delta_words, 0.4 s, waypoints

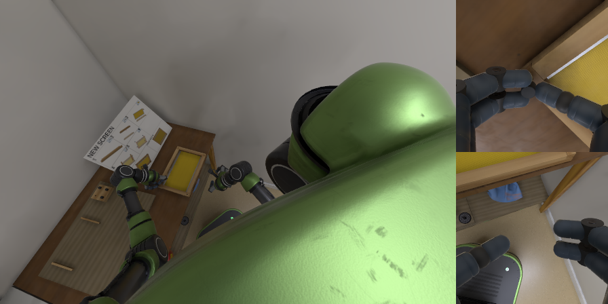R -69 777 262, -37 82 44, 54 -20 82, 40, tips 0 -29 130, 12 28 130, -12 28 131. L -398 854 244, -3 100 -2, 89 3 45, 3, tips 0 11 129, 12 -9 130, -12 -9 130. Base. Head -37 62. Camera 1688, 0 88 47, 100 0 0

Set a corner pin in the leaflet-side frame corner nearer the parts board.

R right 0 open 1t500500500i500500500m500500500 L right 1 down 4 away 1 close 3t500498499i500501499m500503499 B500500500
